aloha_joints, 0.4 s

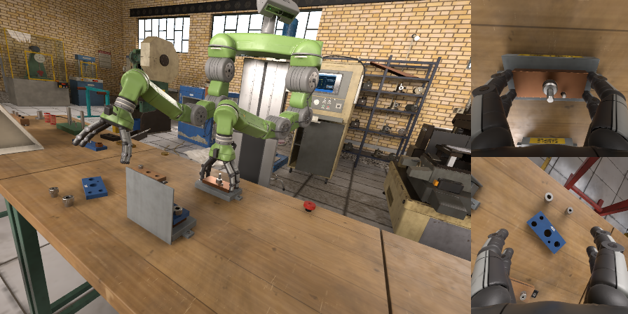R joints 17 0 62 57 145 110 -162, 625 -365 129, 45 -13 -88, 26 -93 27, 126, tips 18 -74 147, 18 74 147, -18 74 147, -18 -74 147. L joints -31 -14 75 46 51 -136 -23, 446 -23 38, 0 0 -100, 25 97 0, 116, tips 18 67 147, 18 -65 147, -18 -65 147, -18 67 147. Torso joints 727. Base. Camera 1145 196 375, -93 -22 -30, -27 95 13
[-0.543, -0.248, 1.301, 0.808, 0.886, -2.367, -0.398, 0.92, 0.018, 0.067, 0.147, 0.018, -0.065, 0.147, -0.018, -0.065, 0.147, -0.018, 0.067, 0.147, 0.301, -0.006, 1.086, 0.992, 2.527, 1.923, -2.821, 1.00, 0.018, -0.074, 0.147, 0.018, 0.074, 0.147, -0.018, 0.074, 0.147, -0.018, -0.074, 0.147, 0.727, 0.000, 0.000, 0.000]

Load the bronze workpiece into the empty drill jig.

[-0.541, -0.253, 1.307, 0.810, 0.890, -2.371, -0.397, 1.00, 0.018, 0.073, 0.147, 0.018, -0.072, 0.147, -0.018, -0.073, 0.147, -0.018, 0.073, 0.147, 0.301, -0.005, 1.086, 0.991, 2.526, 1.923, -2.821, 1.00, 0.018, -0.074, 0.147, 0.018, 0.074, 0.147, -0.018, 0.074, 0.147, -0.018, -0.074, 0.147, 0.727, 0.000, 0.000, 0.000]
